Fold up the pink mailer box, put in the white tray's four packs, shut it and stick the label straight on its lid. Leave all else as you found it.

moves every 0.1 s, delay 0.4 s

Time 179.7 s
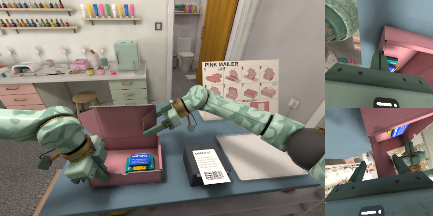C533 R489584344414550491504490401086e587562302 L463603306525597501496500600002e387526282 E500535

R544500496500500498480
R537499485502499491500
R524497469504498483464
R509495456506498476500e524457491
R497496452507498472486
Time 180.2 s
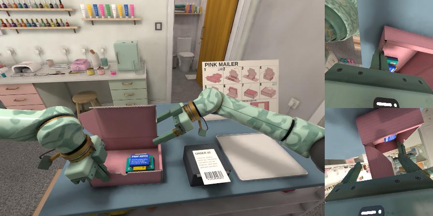C533 R503583338414551492503491400093e601561296 L463603306525597501496500600002e387526282 E500535

R482506459506498470500
R471517471504499470492
R466523481502500472500
R468526488502500477494
R476528494501500486500
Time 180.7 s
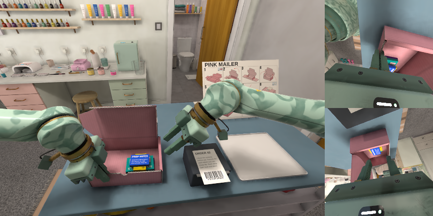C533 R505582316443582497504499400043e604543298 L463603306525597501496500600002e387526282 E500535

R485529498500500494496
R491527500
R493523501500499500485
R495514501
R497505501500500501491
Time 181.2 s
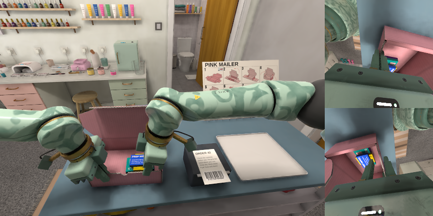C533 R491596309474597499504500400025e577536307 L463603306525597501496500600002e388526282 E500535

R499501502
hold
hold
L498491501500500499530
L495480501500501499533
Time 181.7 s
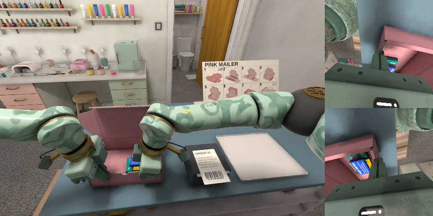C533 R489602309474597499505500400002e575540307 L463603306525597502495500600002e388526282 E500535

L489470502500501498500
L483467504499500497500
L469474509500500491500
L456485513501500484500
L448490515501500481500
L448491517500500481500
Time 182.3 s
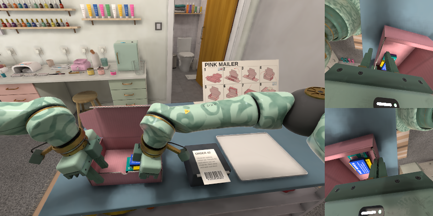C533 R489602309474597499504500400002e575540307 L459593306527596502496499600035e382523275 E500535

R500501502 L452491524500500480500
L459493534499500479506
L473497547498499481500
L488501557497499484505
L496503562496499486500
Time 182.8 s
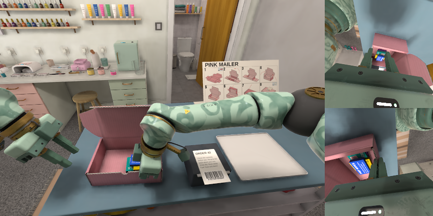C533 R489602309474597499504500400002e575540307 L436584313555584502496500600035e370536254 E500535

L498504563496499486503
L503506559496498487500
L511508551497498489500
L523511529498499494500
L531513506
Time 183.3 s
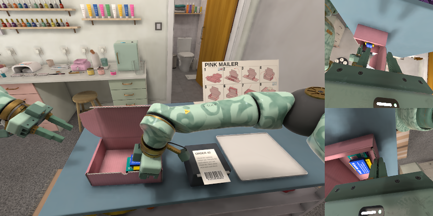C533 R489602309474597499504500400002e575540307 L427581339579561499496507600050e381538277 E500535

L526508487
L517501476
L515499474e465483458
L519499478
L524500486
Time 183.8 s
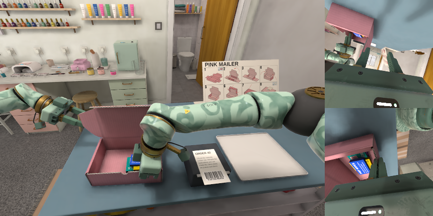C533 R489602309474597499504500400002e575540307 L438585352587550498496511599050e389543286 E500535

L527500493
L527501501
L525502507
L521504511
L516503512
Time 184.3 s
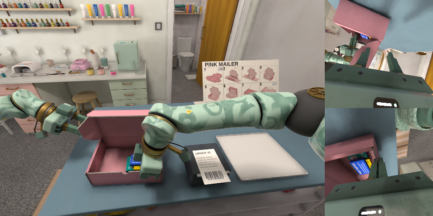C533 R490602309473596499504501400002e576540307 L448584340586550499495510599049e382540278 E500535

L509503510
L503503506500500500460
L499503504500500500460
L499502503500500500467
L499502503
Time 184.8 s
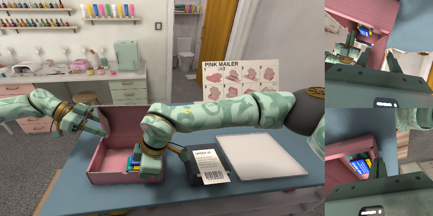C533 R490602309474597499503500400002e575540307 L460584342586550498496511599050e386540283 E500535

hold
hold
hold
hold
L499503504499499500537
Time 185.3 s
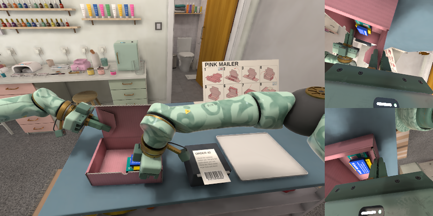C533 R490602308474597499504500400002e575540307 L460584342587550498496510599008e386540283 E500535

hold
hold
hold
L499502502500500500540
L500501498500500500540
L496500492499500500530
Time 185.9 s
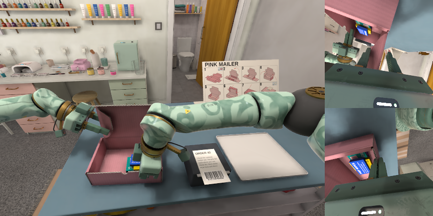C533 R489602309474597499504500400002e575540307 L460584342587550498496511599045e386541283 E500535

L488500486
L475500486
L461501490
R500496502500500500529 L455508500501501502460
R503488503 L458520513504501506460
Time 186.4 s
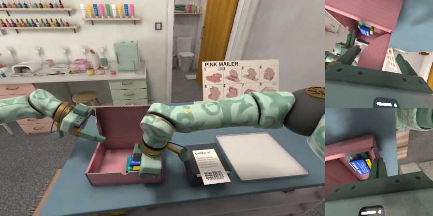C533 R489602309474597499504500400002e575540307 L458583338587550498496511599105e383540279 E500535

R505477503500500500530 L470531523506501509460e496497493
R506468503499500501500 L486537530506501511460
R503459503499500503506 L504536529505500510463
R497453503500500505500 L521530522503500507500
R491447502500500508507e507468492 L530522515501500504495
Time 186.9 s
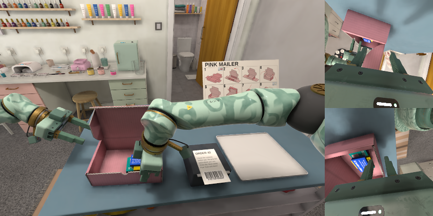C533 R491596309474597499504500400034e577537307 L439590339583555501496505600045e380541276 E500535

R487442502499500510500 L532519512500499503500
R485440503499500510506 L525515506
R484439504499500511500 L513509496
R480448514498500511503 L503504492
R475465531498500511500
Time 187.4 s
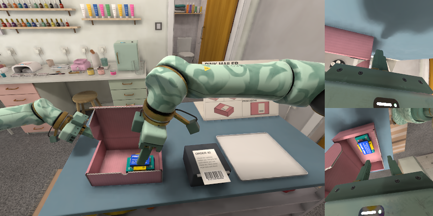C533 R489569309463593499504501400047e581526304 L450603348577564503496500600000e389545286 E500535

R471483548498500510500
R470496558498500509500
R470503559498501508500
R471505557499501507500
R475505551499501506500
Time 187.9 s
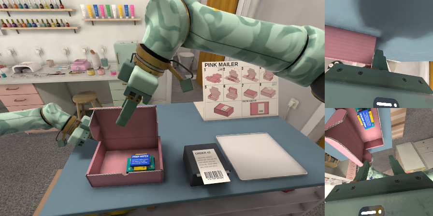C533 R478546320446584497505499400056e574522304 L453605345576564504495500600000e388545285 E500535

R481504540500501504500
R488503527500501502500
hold
R497502509
L499503503
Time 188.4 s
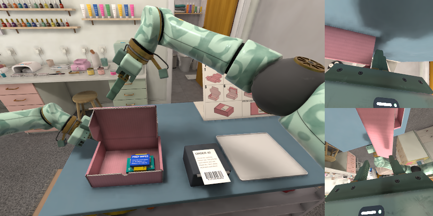C533 R466547344436577494505496400056e551526304 L453605345576564504495500600000e388545285 E500535

hold
hold
R498501507500500500500
L498503503
hold
R497500506
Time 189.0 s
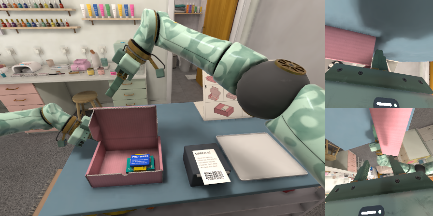C533 R465547347436576495504497400056e548527304 L453605345577564504495500600000e388545285 E500535

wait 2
R498510502500500499500
R498521497500500497500
R499523489500500493500
R500520481500499490500
R500518476500499488500 L498502503
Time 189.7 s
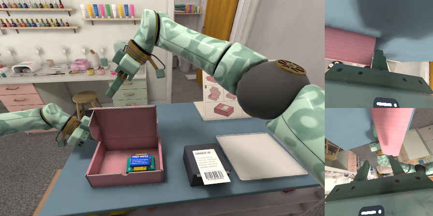C533 R465548347436576495504497400056e549528304 L453605345577564504495500600000e388545285 E500535

R500517475500499488500
R500517476500499488500
R500519476500499488500
R500523478501500488500
R499525482502500489500
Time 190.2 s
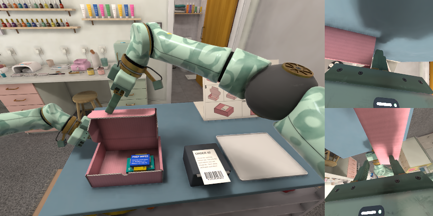C533 R465559336449586495504497400056e553527305 L453605345577564504495500600000e388545285 E500535

R499526486503500490500
R499527489504500491500
R499525494506500493500
R499523500508500496500
R499520504509500497500
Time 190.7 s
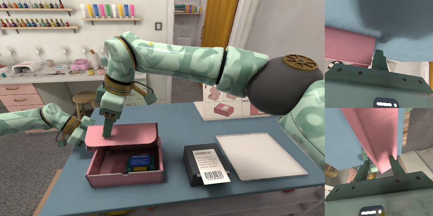C533 R466570323468595497504498400056e550525304 L453605345577564504495500600000e388545285 E500535

R498518505509500497500
R498517504510500496500
R499516501511500496500
R500516499510501495497
R501516497508501495509
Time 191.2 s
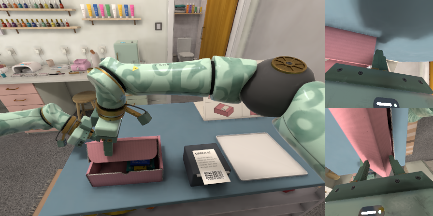C533 R466581320478597510504511401057e548526304 L453605345576564504495500600000e388545285 E500535

R501516495504502495500
R501514494500502496500
R501509496
R500505499
hold
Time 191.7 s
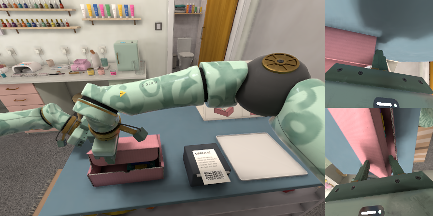C533 R466589318487595527505528404055e544524302 L453605345577564504495500600000e388545285 E500535

hold
hold
hold
R502506497490499497519
R505510492482497494500
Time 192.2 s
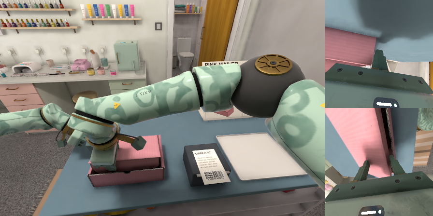C533 R467591317490595528504528404057e543524302 L453605345577564504495500600000e388545285 E500535

R505511494481498493500
R502511498485499494500
R500511500490500496500
R499510501494500498500
R499506502497500499500
hold
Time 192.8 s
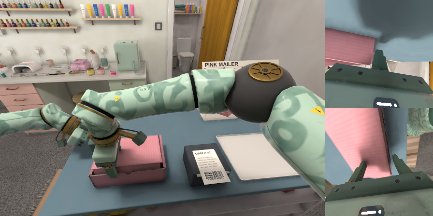C533 R469594314497600508509508401076e540529302 L453605345576564504495500600000e388545285 E500535

hold
R499492502 L493491505
R504481502499499501490 L488477506500499501500
R521476502502493509500 L487462505499497504500
R539480502504486517488 L491457501498497510500
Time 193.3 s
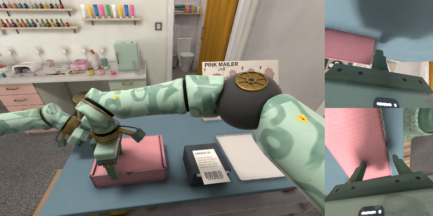C533 R469597314499600501509501400076e539530302 L453605345576564504495500600000e388545285 E500535

R551484502505482522500 L508465494497498520500
R555488502506481523489 L524478487496499529500
R556490500506480524500 L531488484496500533500e519447501
R557489500506480524489 L529491484496500533500e527455507
R557489500506480524500 L522494488497500526500
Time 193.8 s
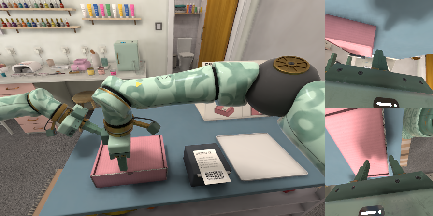C533 R481587314483598505522508403055e567526306 L449588345569572506491500600000e386532282 E500535

R556489500506480523489 L515496493498500518500
R556490499507479523500 L508498497499500509500
R557492497510478523500 L503500501499500503500
R550499493516478520500
R543507489523478517505
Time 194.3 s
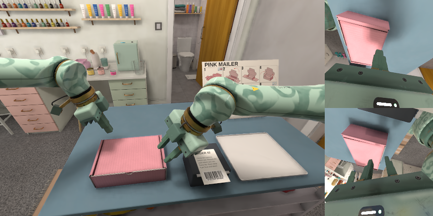C533 R511581313441581503545536418022e615541289 L462582336522597503490499600000e402513289 E500535

R537513486528478514500
R534516485529479512506
R531519485528480511500
R527521487524483510500
R517523492515489506500
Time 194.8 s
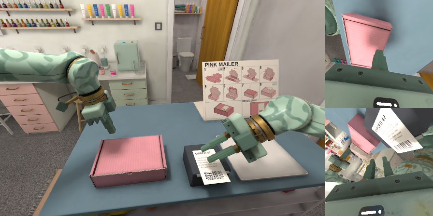C533 R538580308417556495552573456027e635551262 L463582335517598502490500600000e404512290 E500535

R507522498506496502500
R502515502
R501507503
hold
hold
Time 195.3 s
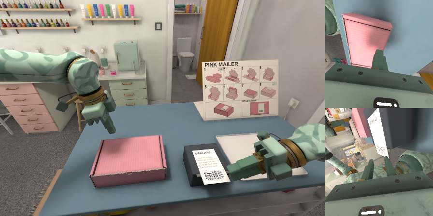C533 R551590301411545492545589504030e639554252 L463582335517598502490500600000e404512290 E500535

hold
hold
hold
L501500503
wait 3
R495505501500500503500
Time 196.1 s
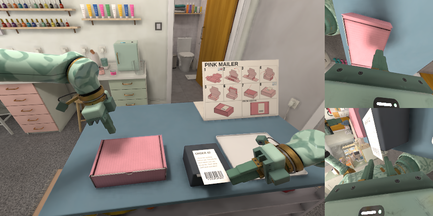C533 R551592301411545492545589504030e639554252 L463582335517598502491500600000e404512290 E500535

R489508501500500505494
R488508501499500508500
R490505501499500509480
R494503501499500506500
R498500502500500502490
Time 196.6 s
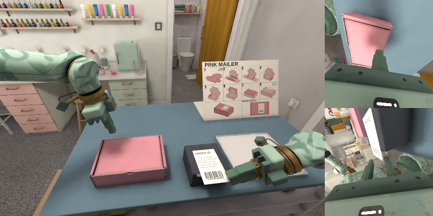C533 R549593301410542492542591504030e639556253 L464582335517598502490500600000e404512290 E500535

R500498502
R500498502
hold
R500499502
R500489502
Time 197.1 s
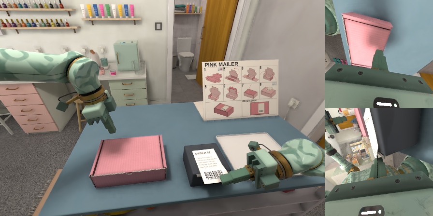C533 R546593301406534492534594503000e638558254 L464582335517598502491500600000e404512290 E500535

R498478503
R485475506499500499500
R469479510498500498500
R455488514497500498500e491497524
R447495517496500498500e485497534
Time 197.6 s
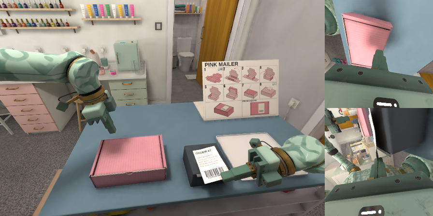C533 R545588301406534492534594503000e638556253 L464582335517598502490500600000e404512290 E500535

R445499517496501497500e478499538
R444500517496501497500e474498538
R444500518497501498500e470494538
R444501518497501497500
R447502518496501497500
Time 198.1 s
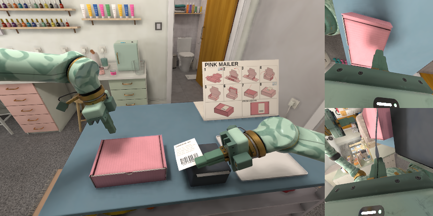C533 R521581307408538489538592498000e628558273 L464582335517598502490500600000e405512290 E500535

R451504517494501497500
R467513512486501497500
R483521508479501497500
R494522506479501497500
R499518504483500498500
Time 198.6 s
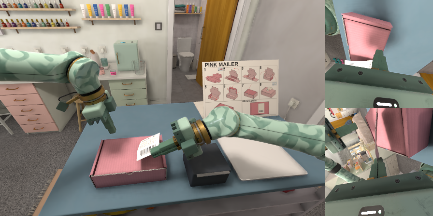C533 R492580314410541486542590490000e606558294 L464582335517598502490500600000e405512290 E500535

R500512503490500499500
hold
hold
hold
R500503504501502501500 L512506504500500502500
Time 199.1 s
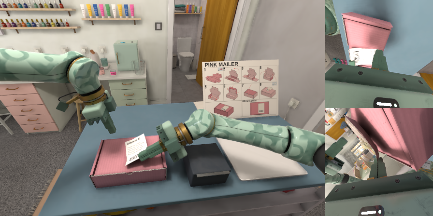C533 R488588315411537474545581463000e598564297 L464582335517598502491500600000e405512290 E500535

R500503504503503503500 L526512506501500504500
R500502503503504505500 L539517507501500506500
R500502503503504504500 L544519507501499507500
R500503503502502502500 L535520506501499505500
L522521505501499503500
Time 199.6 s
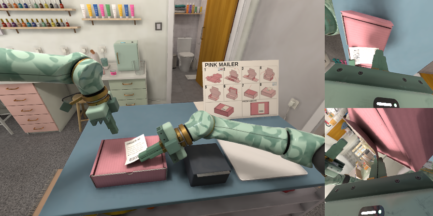C533 R488589316410536477542583463000e599565297 L469584335515599503491499600000e410512293 E500535

L510518504
L503513503500500500500
L501508502
hold
hold
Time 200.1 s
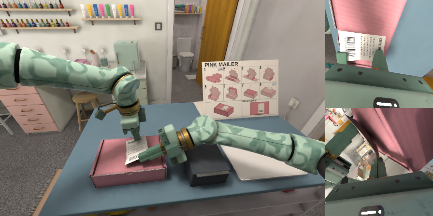C533 R487589315407533481538585464000e601567295 L484594337506600504489496599000e425515301 E500535

L499503504
hold
hold
R499503504500503499500
R497502503500504499500
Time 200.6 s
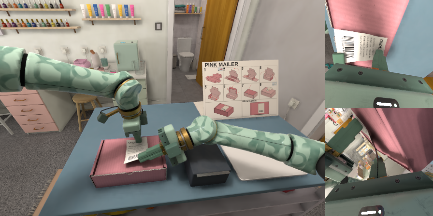C533 R487589315407532480537585464000e600568295 L484595337507600504490496599000e425516301 E500535

R498502503500503500500 L499505503
L499506503
L499508504
L499508504
L499507504
hold
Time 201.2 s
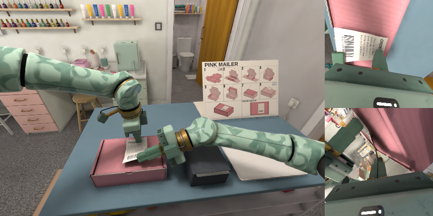C533 R486589315407532483536586463000e601568295 L484595337507600504490496599000e425517302 E500535

hold
R500502503500500500500
hold
hold
hold
